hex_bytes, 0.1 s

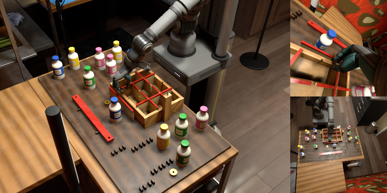R -87 866 979, 10 99 4, -95 10 -29, 14, tips 13 26 105, 20 52 105, 6 53 105. Base. Camera 977, 0 68 73, 100 0 0

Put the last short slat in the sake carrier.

82284481680D7E672FD43800800800800800800800800800800800800
